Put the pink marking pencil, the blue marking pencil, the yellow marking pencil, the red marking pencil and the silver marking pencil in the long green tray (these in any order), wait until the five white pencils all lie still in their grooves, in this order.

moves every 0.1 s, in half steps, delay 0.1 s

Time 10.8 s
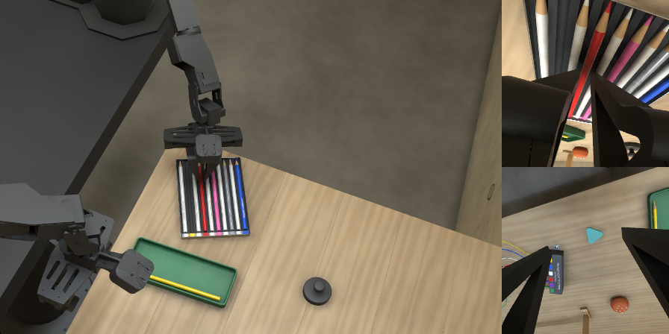C554 R466753372498600500533501594066 L512796454504594466598503518010

L505500490497500499500
L503500492
L504500494499500498497
L502500495
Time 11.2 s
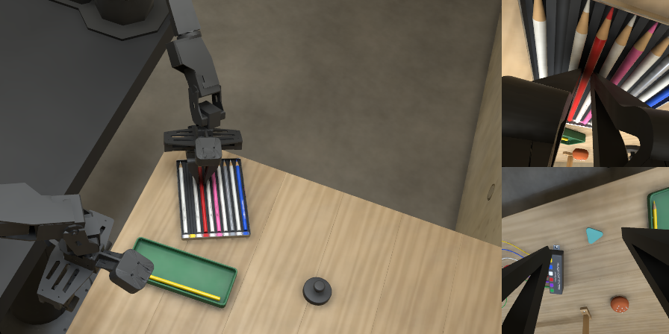C554 R466753372498600500533501594066 L512797453503594466598503518010

hold
hold
hold
hold
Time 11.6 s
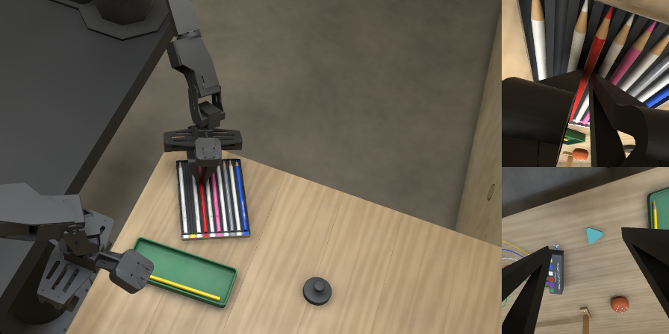C554 R466753372498600500533501594066 L512797453504594466598503518007

hold
L505462485491502499497
L504430471487500499500
L494420445490490502500
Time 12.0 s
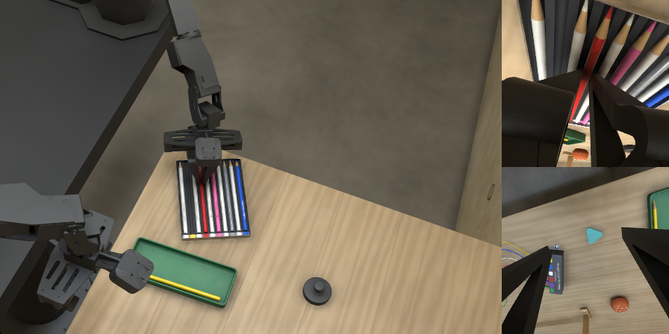C554 R466753372498600500533501594066 L512797453504594466598503518007

L484418414492476507500
L472426389494456511500
L461448378492444514500
L460466376491434514500
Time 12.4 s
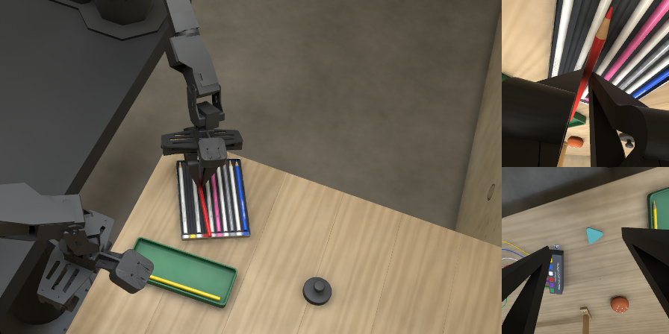C554 R466753372498600500533501594066 L511789444504593464595508530007

L464474374486432514500
L468482373484430513500
L470488374481428512500
L472492378480428510500
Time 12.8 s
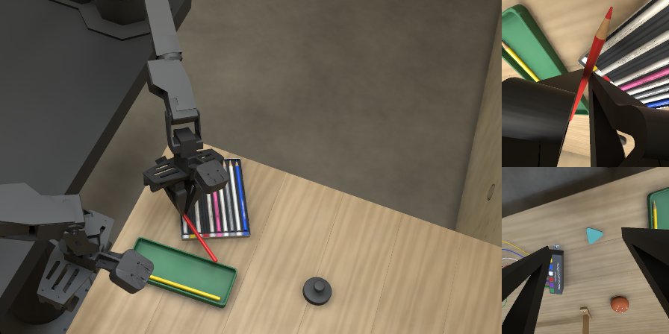C554 R466753372498600500533501594066 L504787425509592463574519565007

L472494384479430506500
L474496401478434504500
L477496419479440502500
L485496444483458500500
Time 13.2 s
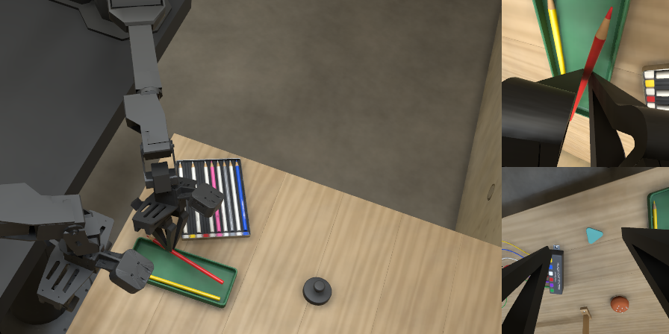C554 R466753372498600500533501594066 L500789408520590460539530587007

L493494464489474498500
L500488478
hold
hold
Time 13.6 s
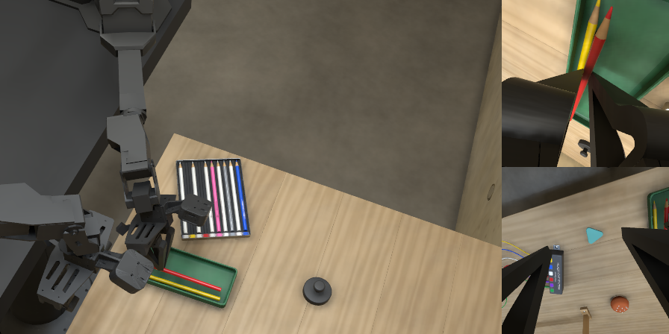C554 R465753372498600500533501594066 L497792402527588460521535591007

hold
L503490492
L504500494
L505508496497500499500
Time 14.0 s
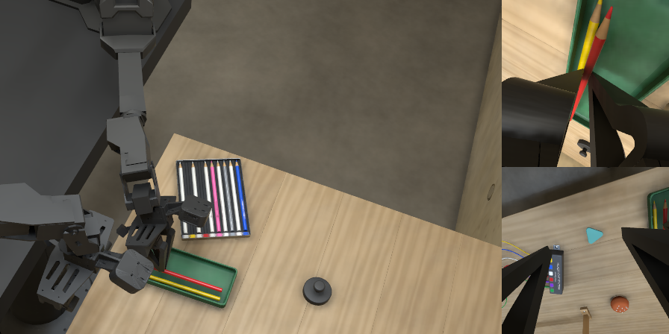C554 R465753372498600500533501594066 L498792401527588461521535591007

L505510496
L503502497
L502492493497500499503
L503482490495500498500
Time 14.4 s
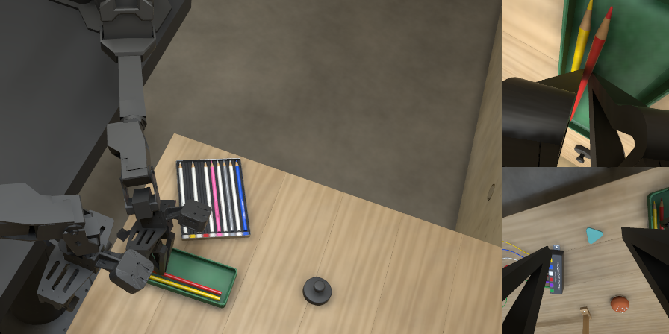C554 R465753372498600500533501594066 L497797402527588461521534592007

hold
hold
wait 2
L501446487488498496500
L501414487483500494500
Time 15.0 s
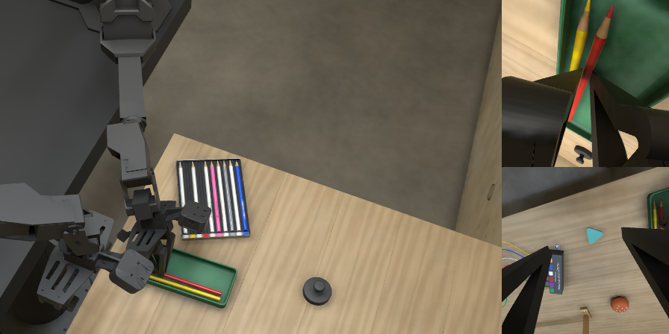C554 R465753372498600500533501594066 L498797402527588461521534592009

L506398521490516491500
L513386561499538492500
L530388594506556489500
L552402611509562490500
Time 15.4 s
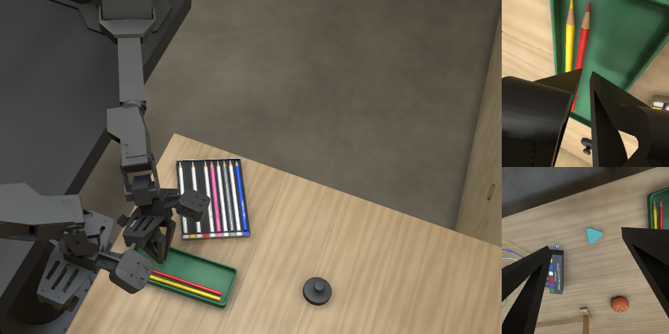C554 R465753372498600500533501594066 L497791408525588460534531589009

L566422620509562490500
L567436624508564488500
L563446624508566486500
L560458621507566484500
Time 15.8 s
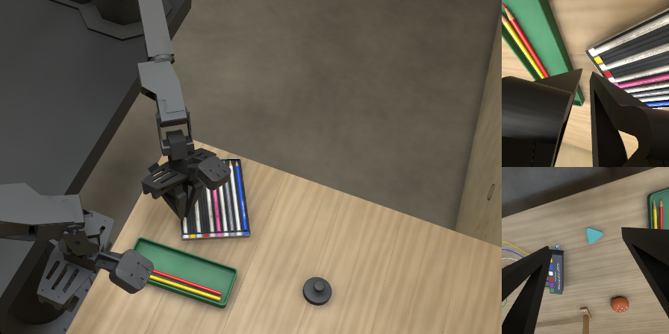C554 R465753372498600500533501594066 L507785428515591461567519572009

L559470612506566483500
L557484602504564483500
L548508584505562485500
L536530565506554487500
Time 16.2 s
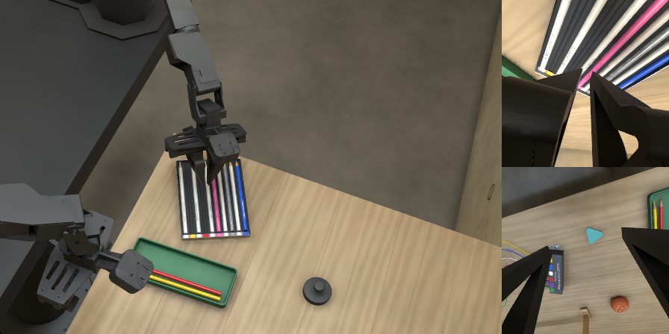C554 R465753372498600500533501594066 L515786447508593464592507540009

L522530539503538490500
L511520517500522494500
L503510503
hold
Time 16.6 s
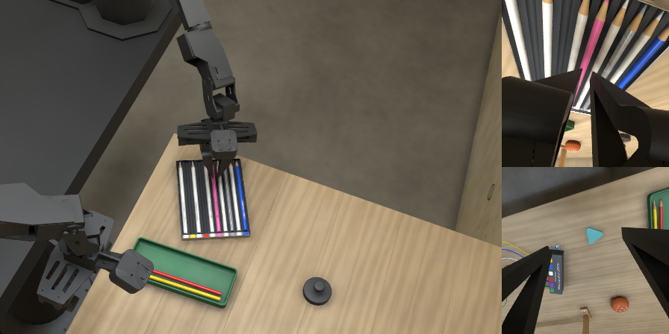C554 R465753372498600500533501594066 L519792454505594466598502519009

hold
hold
L502500495
L503508490496500501500
L501516491
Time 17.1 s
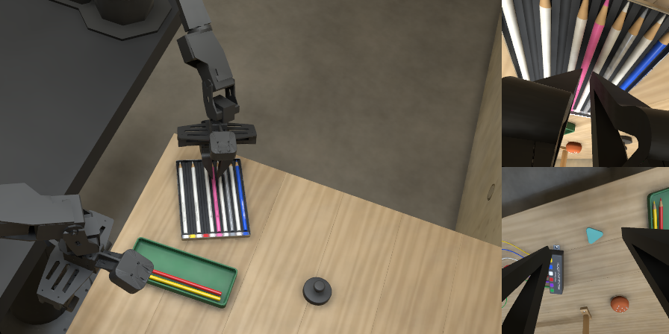C554 R465753372498600500533501594066 L519793454505594466598502518009

L502518493498500501500
L502512495
L503506497
L503500497
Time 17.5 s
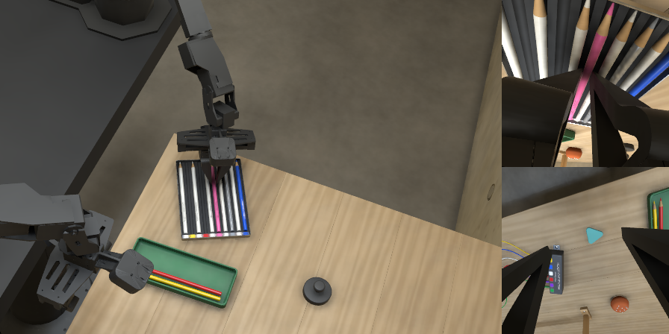C554 R465753372498600500533501594066 L519797454504594466598503518009

hold
hold
L501496497500500500497
hold
hold
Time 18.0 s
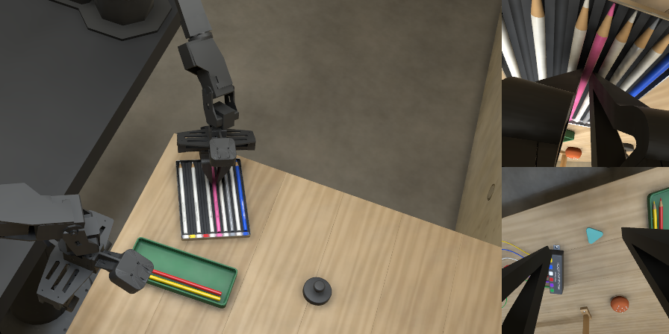C554 R465753372498600500533501594066 L519797453504594466598503518007

hold
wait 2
L508456486493502498500
L511420472487502499500
L501410446488490502500
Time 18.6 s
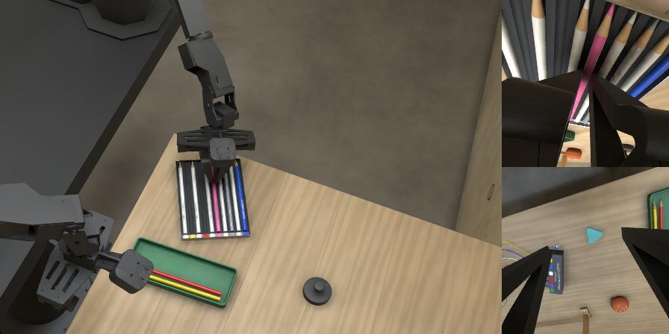C554 R465753372498600500533501594066 L518797454503594466598503518007

L485408418491474505500
L468424396493454509500
L451446384494444511500
L447468381492436512500
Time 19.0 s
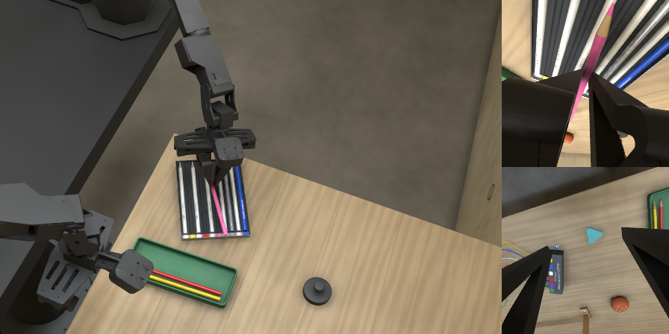C554 R465753372498600500533501594066 L516787443504593464593509536007

L454476381489432511500
L457482384486430508500
L458488386483430507500
L457492388482430505500
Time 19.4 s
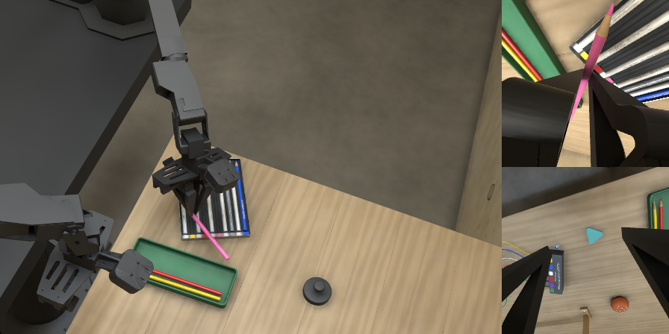C554 R465753372498600500533501594066 L508786425512593464570518569007

L458494392482430505500
L462498403482434503500
L469502420484440502500
L478502444487458499500
